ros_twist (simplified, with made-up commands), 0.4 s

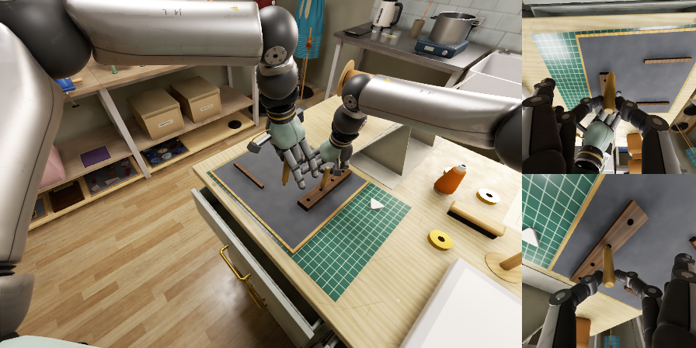R 690 -131 140, 20 2 -98, -6 100 1, 11, tips 0 -16 144, 23 94 136, 0 13 146, -23 91 139. L 573 5 274, 14 -16 -98, 74 67 0, 11, tips 0 16 144, 23 -82 143, 0 -13 146, -23 -78 145. Base. Head 8 46. Camera 138 11 672, 68 10 -72, 14 -99 0

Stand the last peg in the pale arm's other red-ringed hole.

right_twist: {linear: {x: -0.037, y: -0.117, z: 0.135}, angular: {x: 0.00, y: -0.01, z: 0.12}}
right_gripper: {position: 0.000}
right_thumb: {thumb_x: 0.000, thumb_y: 0.000, thumb_z: 0.000}
right_index: {index_x: 0.000, index_y: -0.013, index_z: 0.008}
right_middle: {middle_x: 0.000, middle_y: 0.000, middle_z: 0.000}
right_ring: {ring_x: 0.000, ring_y: -0.007, ring_z: 0.004}
left_twist: {linear: {x: 0.000, y: 0.001, z: 0.000}, angular: {x: 0.00, y: 0.00, z: 0.00}}
left_gripper: {position: 0.000}
left_thumb: {thumb_x: 0.000, thumb_y: 0.000, thumb_z: 0.000}
left_index: {index_x: 0.000, index_y: 0.000, index_z: 0.000}
left_middle: {middle_x: 0.000, middle_y: 0.000, middle_z: 0.000}
left_ring: {ring_x: 0.000, ring_y: 0.000, ring_z: 0.000}
cmd_vel: {linear: {x: 0.000, y: 0.000}, angular: {z: 0.000}}
head: {pan: 0.00, tilt: 0.00}
